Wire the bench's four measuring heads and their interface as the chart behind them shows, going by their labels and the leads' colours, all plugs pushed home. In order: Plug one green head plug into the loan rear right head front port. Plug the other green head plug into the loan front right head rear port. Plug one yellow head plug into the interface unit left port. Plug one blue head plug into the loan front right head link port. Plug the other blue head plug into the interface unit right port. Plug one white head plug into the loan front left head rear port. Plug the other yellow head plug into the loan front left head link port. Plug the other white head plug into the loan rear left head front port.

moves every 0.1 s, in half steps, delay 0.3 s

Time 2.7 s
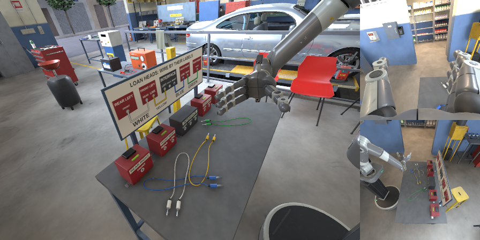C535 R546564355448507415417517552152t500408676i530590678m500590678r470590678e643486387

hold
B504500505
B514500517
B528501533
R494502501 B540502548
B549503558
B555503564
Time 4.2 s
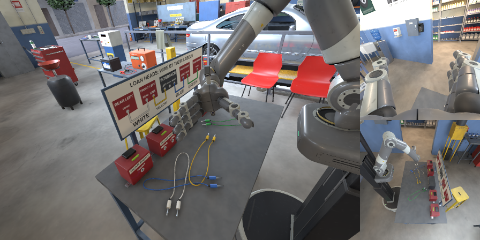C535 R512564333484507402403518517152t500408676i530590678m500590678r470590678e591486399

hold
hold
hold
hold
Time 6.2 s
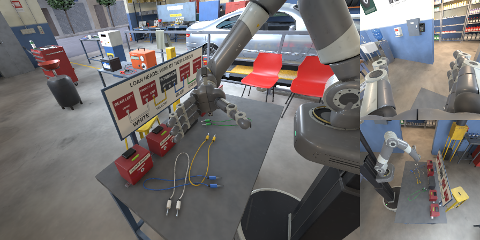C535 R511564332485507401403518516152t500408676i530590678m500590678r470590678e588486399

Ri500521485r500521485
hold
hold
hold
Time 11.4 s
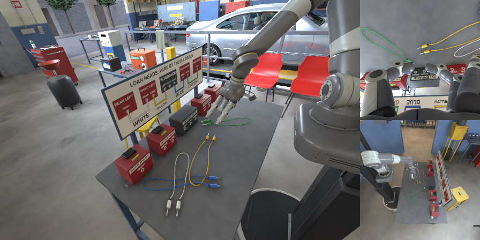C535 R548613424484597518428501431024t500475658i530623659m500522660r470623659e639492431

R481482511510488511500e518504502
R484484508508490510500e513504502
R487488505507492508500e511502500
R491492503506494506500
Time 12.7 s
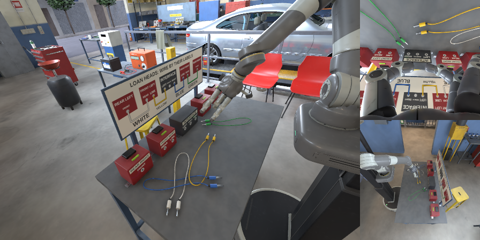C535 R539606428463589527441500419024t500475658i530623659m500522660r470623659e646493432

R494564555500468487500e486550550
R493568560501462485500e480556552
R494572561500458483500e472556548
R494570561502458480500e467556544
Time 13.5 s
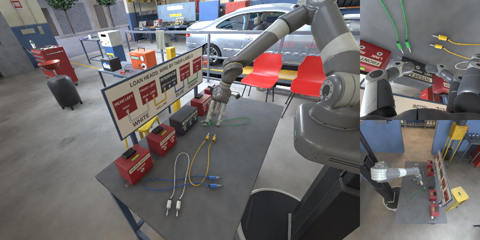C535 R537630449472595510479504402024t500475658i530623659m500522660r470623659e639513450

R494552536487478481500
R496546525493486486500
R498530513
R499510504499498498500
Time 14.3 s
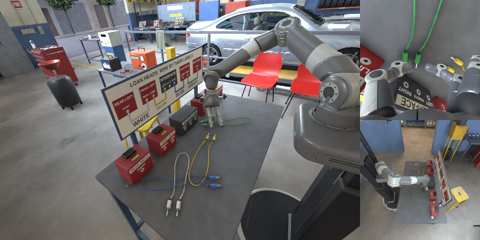C535 R535653465497599490518491402024t500475658i530623659m500522660r470623659e622534461

hold
R513514500
R528528501503500501500
R536536500
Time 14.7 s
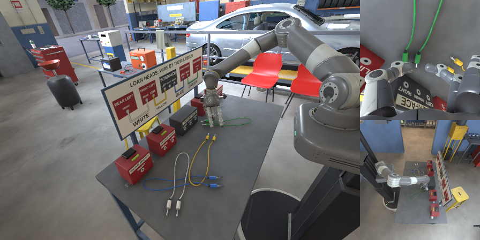C535 R536653465497599490518491402024t500475658i530623659m500522660r470623659e623535461

R536538500
R523538500
R513536500e503524508
R504528499e500522506
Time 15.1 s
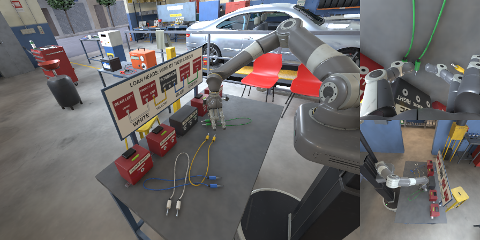C535 R541658466496600491518492402024t500475658i530623659m500522660r470623659e626536461

R500518500
R492510501
R483506500
R478504497t500499500
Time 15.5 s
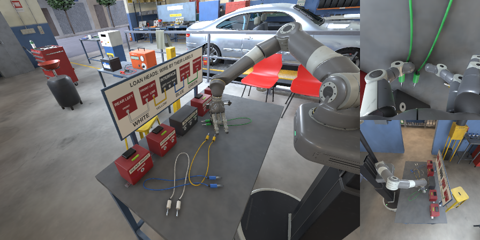C535 R544665465496600491518492402024t500475658i530623659m500522660r470623659e627540463

R478504497
R478504497t500498501
R478504499
R478504499
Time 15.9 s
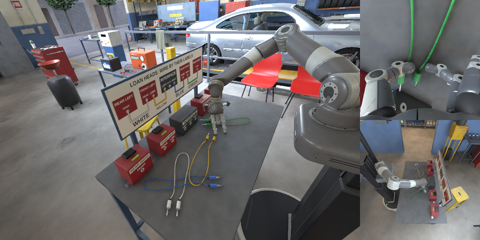C535 R541666466496600492517493402022t500476657i530623659m500522660r470623659e625541463

R480504498t500498502
hold
R497508499
Rt500497503
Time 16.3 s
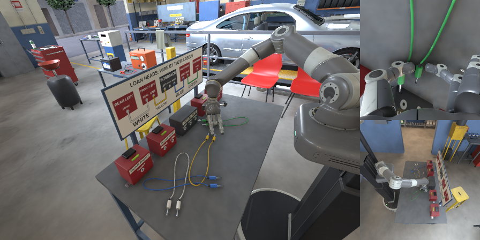C535 R537666466496600492517493402023t500476657i530623659m500522660r470623659e621542463

hold
hold
R499504498t500503502i500502498m500495500r500502498
Rt500504501
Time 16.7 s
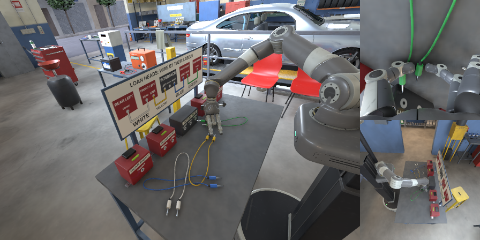C535 R536666466496600492517493402023t500476657i530623659m500522660r470623659e620542463

R499504498m500495500
Rt500504500m500495500
Rm500495500
R501504497t500503501m500495500
Rt500501500i500502498m500496498r500502498
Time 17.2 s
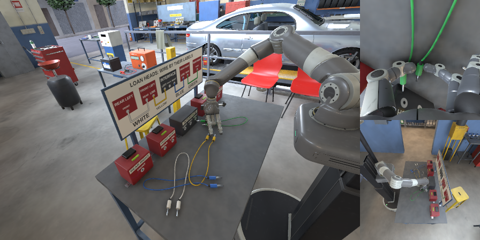C535 R535666466496600492517493402017t500478658i530622659m500518660r470622659e620542463

Rt500506497i500499501m500489494r500499501
Rt500510494i500495504m500482489r500495504
Rt500511494i500492506m500482489r500492506
Ri500491507m500482490r500491507
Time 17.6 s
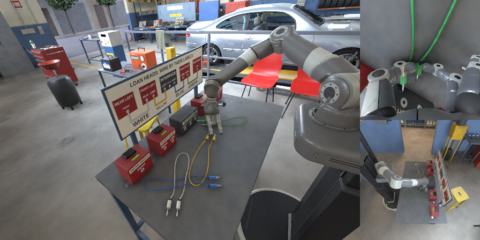C535 R535666466496600492518493402011t500480658i530622659m500515661r470622659e620542463

Ri500492506r500492506
Rt500511495i500492505r500492505
hold
R501502497i500495503r500496503
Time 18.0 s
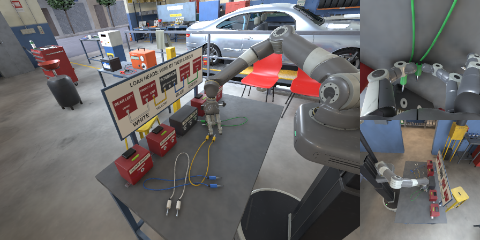C535 R535666466496600492518493402008t500481657i530614665m500513660r470614665e620542463

R499492498i500492505r500494504
R499478498
R499462496500502500500m500482489r500500499e511480496
R495446491503502501500r500502499e514470493
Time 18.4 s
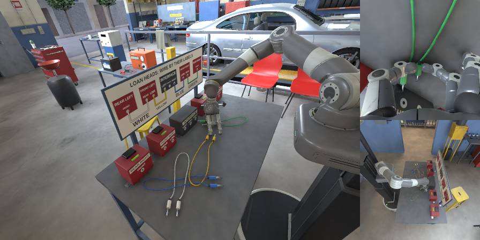C535 R535666466496600492518492402008t500482657i530609669m500513660r470607671e620542463

R486434479508506506500r500500499
R474428463512508511500
R466430446517510517500i500499500r500499500
R458436436521514522500r500496502e500434470
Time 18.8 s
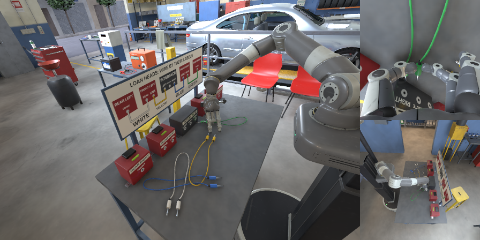C535 R535660465496600492517493402008t500482657i530602674m500513660r470603673e622538462

R451452428519516525500i500499500r500494503e486446471
R447468423518514526500i500497501r500495502e478470480
R444482420512514528500i500496502r500496501e471492491
R445492422508516529500e461504497
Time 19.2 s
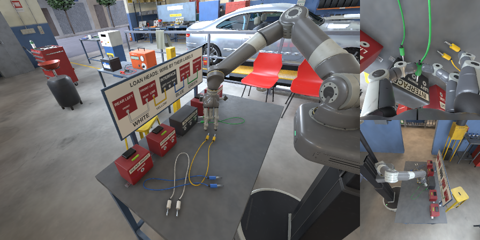C535 R527643454483598506508508401008t500482657i530600674m500513660r470602673e623523456

R441496417500516523500i500497501r500498501e449518501
R438500416491514516500e444530503
R436502416487514511500e439534500
R436500416486514509500e438534499
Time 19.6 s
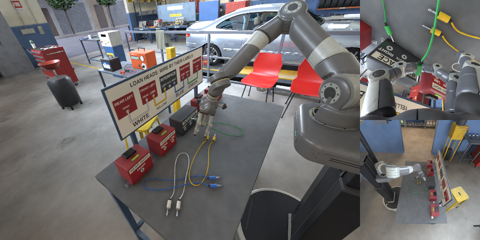C535 R515638437465592519493518402008t500482657i530597676m500513660r470595676e616519453

R438500416484512508500e436534493
R438500416484512508500e434534487
R439500418483512506500e435536485
R437500418485512505500e434538481
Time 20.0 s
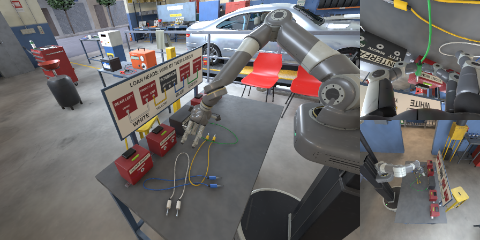C535 R502638420459590517482510402008t500482657i530595676m500513660r470594676e602526452

R436500416483512500500e426536471
R436500416482512491500e423532463
R433500418483512483500e414532450
R433504418485512476500e410534436
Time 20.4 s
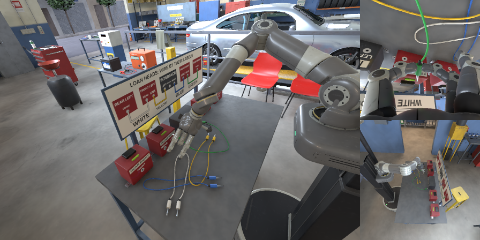C535 R487638399456589510471496405008t500482657i530595676m500513660r470594676e586534449

R433512418486512471500e406534421
R433520420490510472500e405538406
R438530426495510474500e412548400
R444542437496510478500
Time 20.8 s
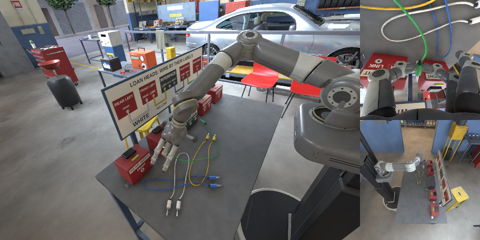C535 R472639380468595502460488409008t500482657i530595676m500513660r470594676e567541437

R454550461498508484500
R468554482499504492500
R480548497499502498500
R489538504
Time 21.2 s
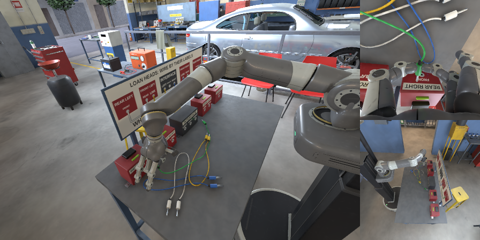C535 R459646363489599498451493413008t500482657i530595676m500513660r470594676e548551415

R493522505
hold
hold
hold
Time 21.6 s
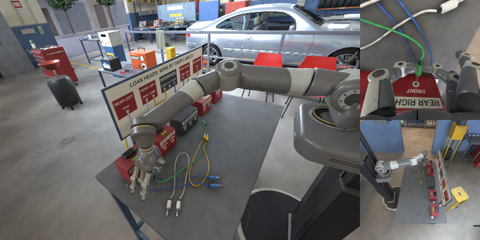C535 R454656361495600498449495414008t500482657i530595676m500513660r470594676e542560406

hold
hold
R496498506
R489496512
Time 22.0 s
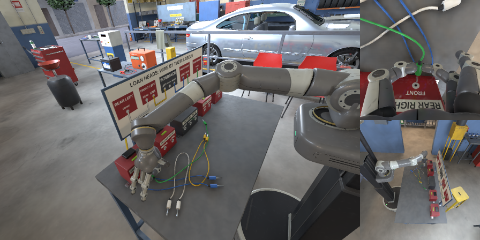C535 R453658361494600498449495414008t500482657i530595676m500513660r470594676e542560406

R488496513
R488498508e499510496
R486500509
R487500511
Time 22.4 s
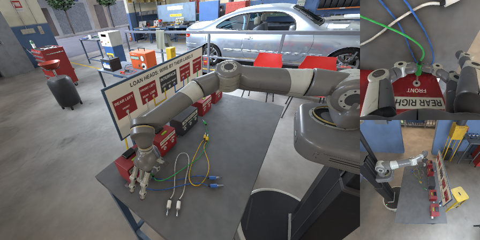C535 R452657363494600498449495414008t500482657i530595676m500513660r470594676e542560406

R487498511
R488498508
R492498507
R494500506
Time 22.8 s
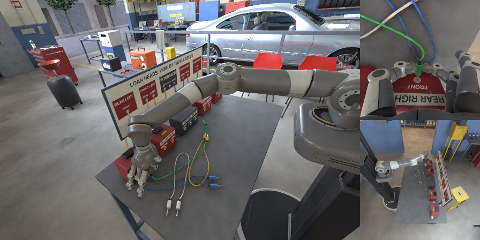C535 R449657365494600498449495414008t500482657i530595676m500513660r470594676e541562404

hold
hold
hold
R500500500t500508496m500486492
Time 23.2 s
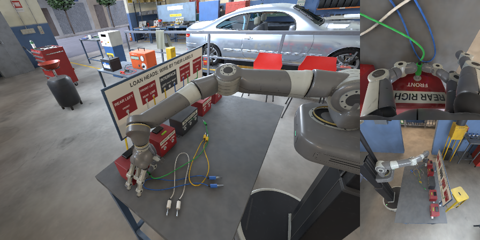C535 R448657366494600498449495414008t500482657i530595676m500513660r470594676e541563403

R502500499501500502500t500503499m500495498
R502498499503500503500t500499500m500501500
R502498499504500505500t500498500m500502500
R504500499507500513500t500497499m500503499
R508504497511498519500t500496499m500503499
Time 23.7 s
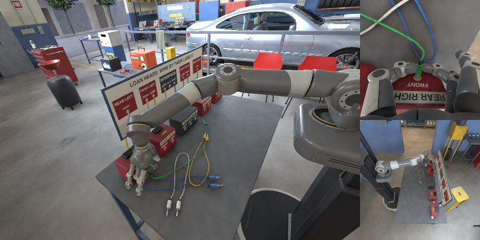C535 R448657366493600499449495414009t500481657i530595676m500514661r470594676e541562403

R511504494512496521500t500494500i500514493m500506499r500515492
R510504492512496523500t500498501i500520489m500505500r500517491e513480525
R509504495512498523500i500522486r500517490e512484521
R511504494512498521500i500515489r500516489
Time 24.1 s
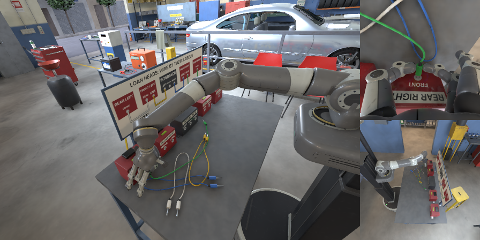C535 R449657366482598505450495413016t500478657i530595676m500517660r470595676e543559407

R506500498507498514500i500511491r500514490
Rr500510492
Ri500504497
Ri500502498r500502498
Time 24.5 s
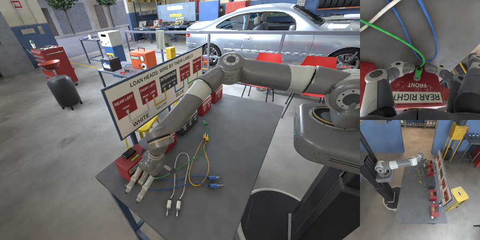C535 R450658364466593513453495412022t500476658i530619662m500521660r470617663e545555411

Rt500504500i500501499m500496500
Rt500505500m500495500
Rm500495500
Rt500504500m500495500
